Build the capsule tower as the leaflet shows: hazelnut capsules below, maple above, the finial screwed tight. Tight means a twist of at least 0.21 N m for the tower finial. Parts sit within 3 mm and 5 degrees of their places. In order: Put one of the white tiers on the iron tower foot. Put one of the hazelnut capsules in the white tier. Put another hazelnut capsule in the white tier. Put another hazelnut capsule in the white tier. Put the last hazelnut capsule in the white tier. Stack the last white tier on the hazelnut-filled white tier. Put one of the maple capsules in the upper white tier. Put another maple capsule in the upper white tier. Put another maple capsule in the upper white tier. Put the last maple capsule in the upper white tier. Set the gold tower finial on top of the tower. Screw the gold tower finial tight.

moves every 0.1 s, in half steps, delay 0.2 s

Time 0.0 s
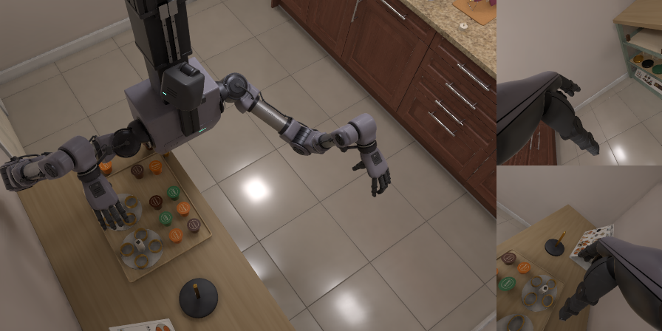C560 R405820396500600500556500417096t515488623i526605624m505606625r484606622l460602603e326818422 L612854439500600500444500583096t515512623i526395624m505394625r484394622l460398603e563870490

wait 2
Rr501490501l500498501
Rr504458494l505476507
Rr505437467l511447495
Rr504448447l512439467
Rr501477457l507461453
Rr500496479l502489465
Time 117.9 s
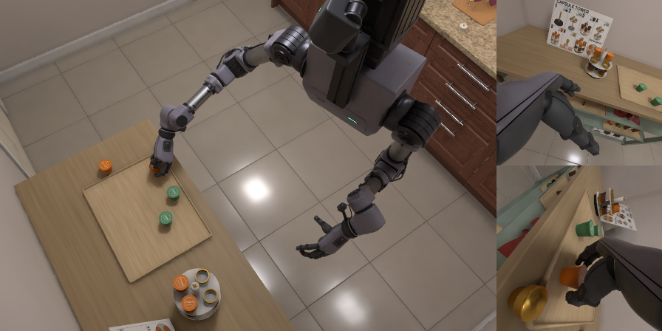C560 R418894474442579480533500405051t515513624i523580626m505579626r489540566l473537559e498823547 L558852387447569549547477585096t515512623i526395624m505394625r484394622l460398603e634844451

Rt500505500i499494500m500494500
Rt500501499i500498499m500498499
Rt501507498i500496498m500496498r500500498l500501499
Rt502514497i500494498m500494497r500500497l500500497
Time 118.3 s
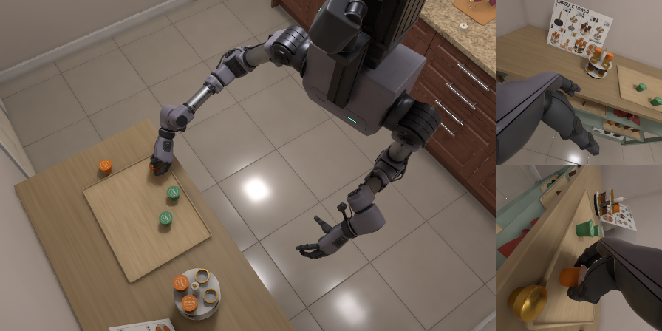C560 R418894474442579480533500405038t514519625i523572626m505572626r489540566l473537559e498823547 L558852387447569549547477585096t515512623i526395624m505394625r484394622l460398603e634844451

Rt502515497
R500494500t501515497i499493499m500494498r500500497l500500498
R500472500r500500497l500500498
R500446500l500500498
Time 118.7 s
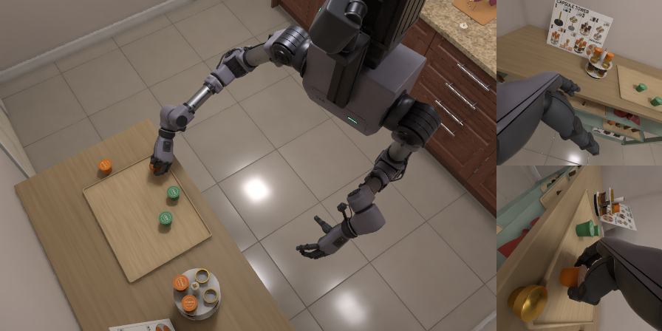C560 R418894474442579480533500405036t515520624i523572625m505572625r489540563l473537557e498823547 L558852387447569549547477585096t515512623i526395624m505394625r484394622l460398603e634844451

R500418496500498500500m500493499r500500497l500500498
R504398488500496500500
R511396476500496498500r500501497l500501498
R517402462500496498500
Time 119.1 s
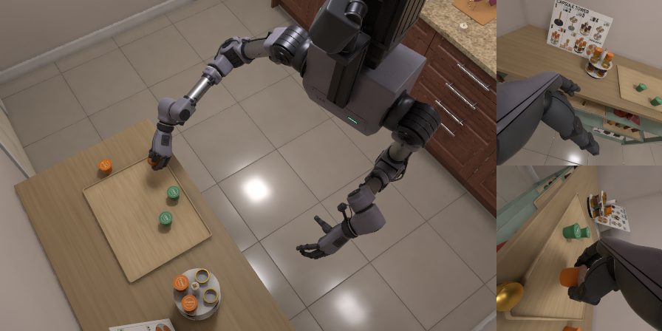C560 R418880473442579480533500406036t514521624i523572625m505572625r489540560l473537554e495817554 L558852387447569549547477585096t515512623i526395624m505394625r484394622l460398603e634844451

R525408447500494500500
R532418437500494500500t502514498m500493498r500501498l500501498
R536432425498496498500
R540444415498496498500
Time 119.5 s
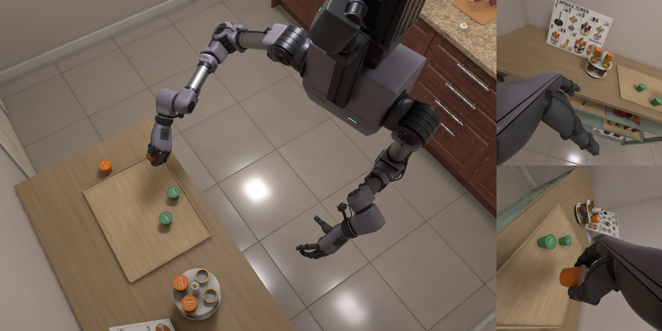C560 R423859464443579478537501407036t514521624i523572625m505572626r488541557l473538553e488804560 L558852387447569549547477585096t515512623i526395624m505394625r484394622l460398603e634844451

R545456407500494500500
R547466403500494500500
R547478401500496498500
R547486401502496498500
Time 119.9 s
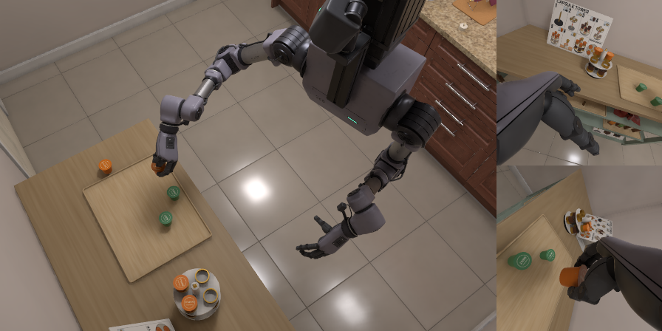C560 R432848445445580476540500408036t515521624i523572625m505572626r488542556l472539551e491819546 L558852387447569549547477585096t515512623i526395624m505394625r484394622l460398603e633844451

R549492399502496500500
R547496405500496500500
R542498415500496498500
R532498435
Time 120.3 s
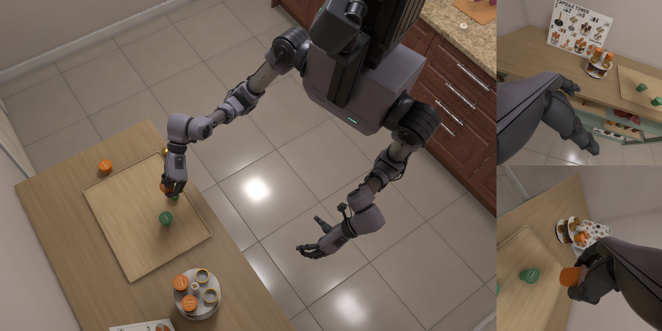C560 R442845423446580474543500410036t515521624i523572625m505572626r488542556l472539551e503837514 L558852387447569548547477585096t515512623i526395624m505394625r484394622l460398603e633844451

R517500462500498500500
hold
R500500502
hold
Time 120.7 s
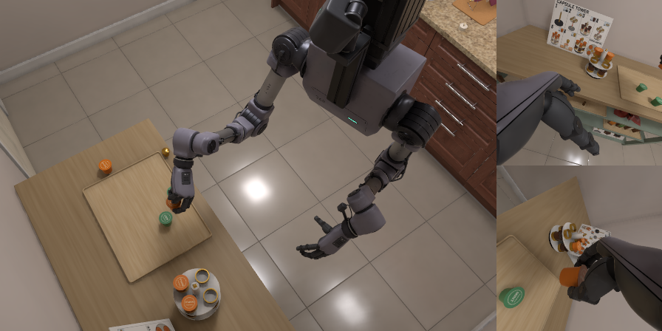C560 R447845412447581473545500411036t515521624i523572625m505572626r488542556l472539551e512840492 L558852387447569549547477585096t515512623i526395624m505394625r484394622l460398603e633844451

B501501501
B506507509
B515518524
R500500494500500500500 B524529540
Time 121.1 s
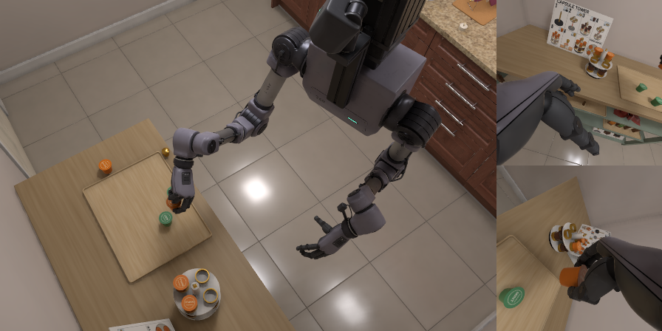C560 R447845411447580473545500411036t515521624i523572625m505572626r488542556l472539551e512840492 L559852387447569548547477585096t515512623i526395624m505394625r484394622l460398603e634844451

B531538551
B534542556
R502500500 B534541555
B529535547
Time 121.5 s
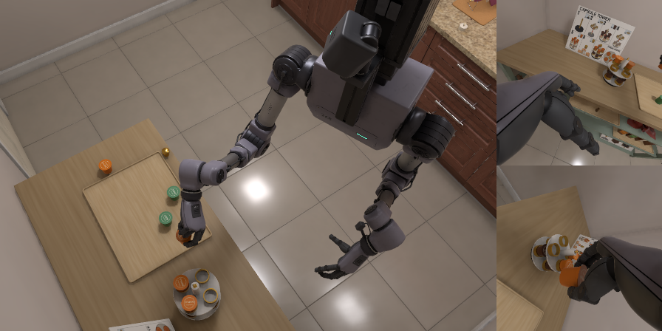C560 R460845376451580467556500417036t515521624i523572625m505572626r488542556l472539551e514840470 L574852367441569541536477590096t515512623i526395624m505394625r484394622l460398603e639844441

B521526535
B510513518
hold
Rt500514497r500501500l500501500
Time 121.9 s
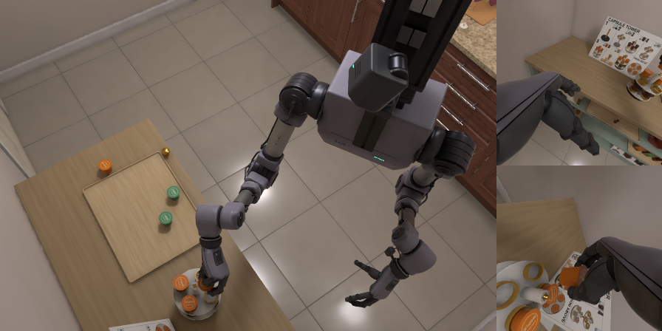C560 R478845343455580461566500425036t515521624i523572625m505572626r488542556l472539551e520840439 L592852347436569533524477594096t515512623i526395624m505394625r484394622l460398603e648844429

hold
hold
hold
hold
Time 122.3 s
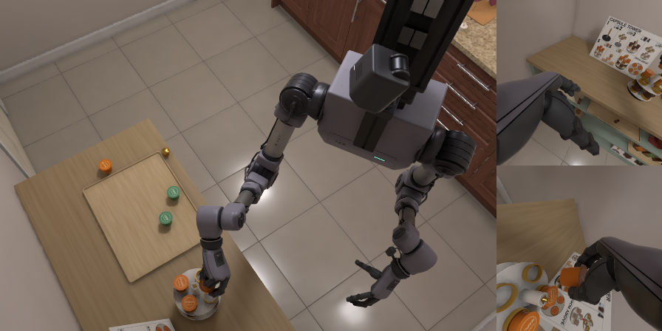C560 R478845343456580461566500425036t514521624i523572625m505572626r488543556l472540551e520840438 L592852348436569533524477594096t515512623i526395624m505394625r484394622l460398603e648844429

R502520500
R504540502
R504560502500500502500
R502570502
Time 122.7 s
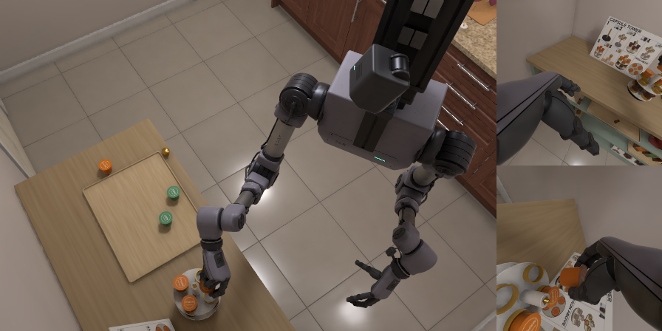C560 R478848343456581461566500425036t514521624i523572625m505572626r488543556l472540551e521841438 L592852348436569533524477594096t515512623i526395624m505394625r484394622l460398603e648844429

R502572502
R500560500500500502500
R500542500
R500524500
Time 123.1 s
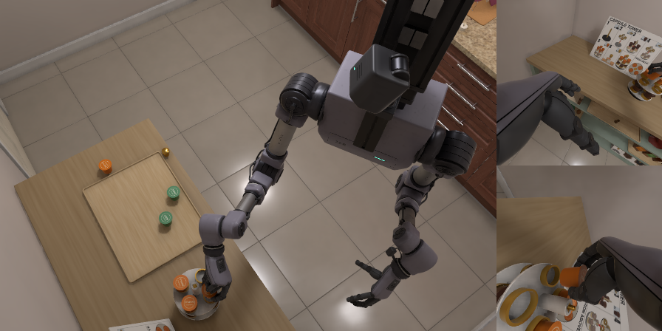C560 R479862344455580461566501425036t514521624i523572625m505572626r488543556l472540551e525843442 L592852348436569533524477594096t515512623i526395624m505394625r484394622l460398603e648844429

R500518500
R500518500t502514498
R500520500
R500518500
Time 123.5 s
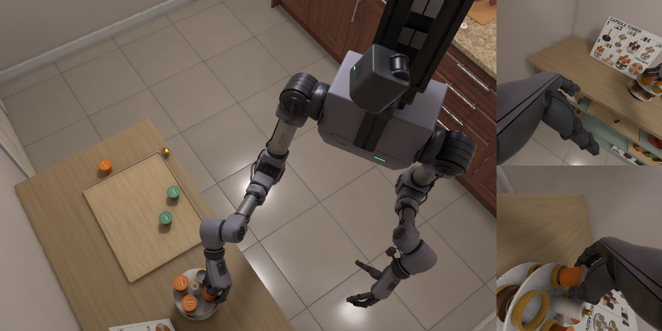C560 R479868343454580461566501425036t514521624i523572625m505572626r488543556l472540551e527843443 L592852348436569533524477594096t515512623i526395624m505394625r484394622l460398603e648844429

R500516500
R500510500
R500506500
hold
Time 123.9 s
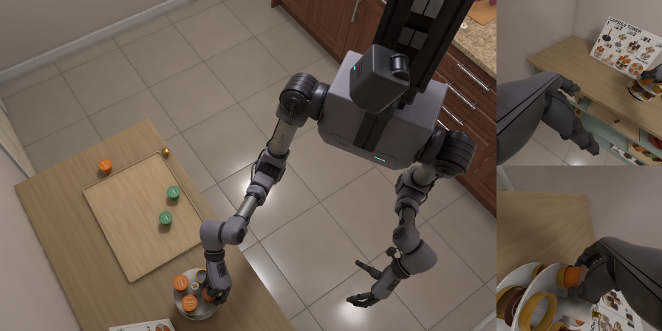C560 R479872343454580461566501425036t514521625i523572625m505572626r488543556l472540551e527843444 L592852348436569533524477594096t515512623i526395624m505394625r484394622l460398603e648844429

hold
Rt502511498i500495499m500495498
Rt501504500i500498500m500498500
Rt500499500i500501500m500501500
hold
Rt500499500i500501500m500501500
Ri500501500m500501500
Rt500497500i500503500m500503500
Rt500494500i501506500m500507500r500499503l500499502
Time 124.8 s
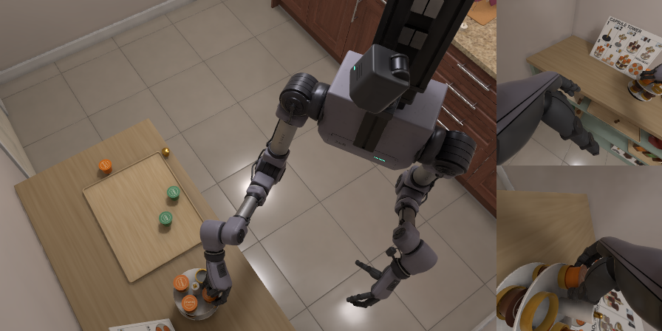C560 R479872343454580461566501425040t514519625i523573625m505573626r488543556l472540551e527843444 L592852348436569533524477594096t515512623i526395624m505394625r484394622l460398603e648844429

Rt500492500i501509500m500509500r500498506l500498505
Rt501494500r500497507l501498506
Rr500498506l500499505
Ri500501500r500499504l500500503
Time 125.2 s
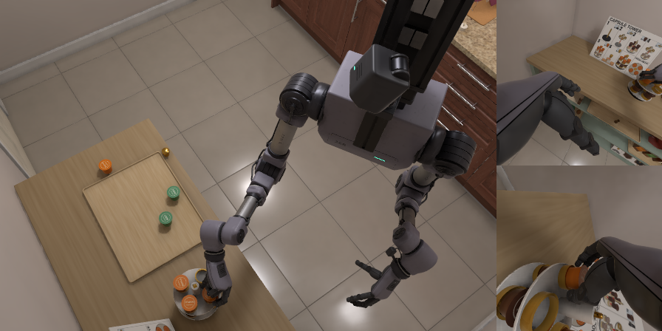C560 R479872343454580461566501425051t514513625i523579625m505580626r488542558l473539553e527843444 L592852348436569533524477594096t515512623i526395624m505394625r484394622l460398603e648844429

R502494502r500500503l500500502
R504470504
R504442508500498500500t500501500
R488420518500494500500
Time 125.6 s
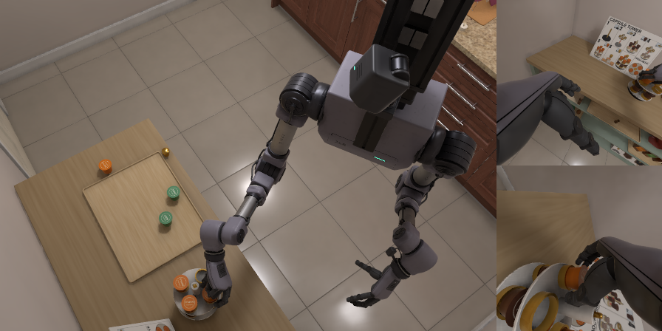C560 R479872344454580461566501425058t515510625i524583625m505583626r489540565l473538558e527843444 L592852348436569533524477594096t515512623i526395624m505394625r484394622l460398603e648844429

R465414529500492500500
R439436542498490500500
R420462556498490500500
R410488566500490498500
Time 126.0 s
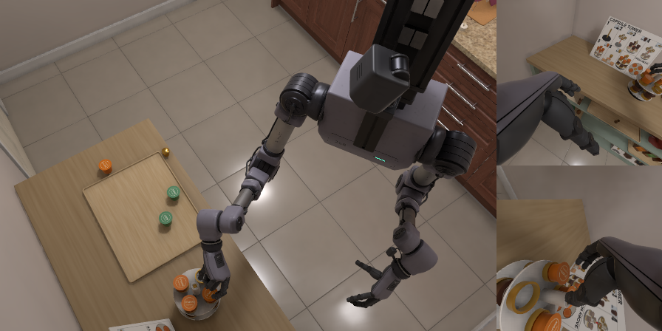C560 R476856347455579459569501428057t515511625i524583625m505583626r489540566l473538559e519842447 L592852348436569533524477594096t515512623i526395624m505394625r484394622l460398603e649844428

R408504567500488498500
R410518564500488500500
R412532564498490500500
R418550560498490500500
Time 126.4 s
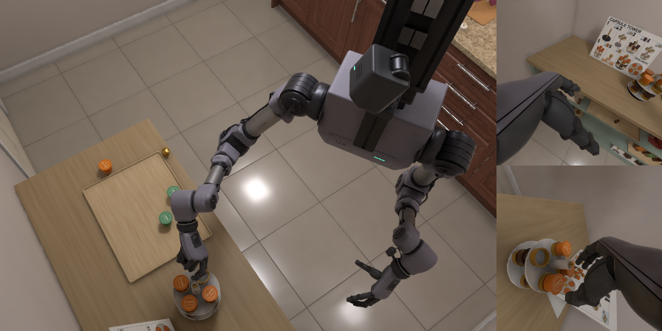C560 R458852361459580455575501433057t515511625i524583625m505583626r489540566l473538559e494830466 L592852348436569533524477594096t515512623i526395624m505394625r484394622l460398603e649845428

R429566552498490500500
R447584539500490500500
R463594527500490500500
R482586515500492500500
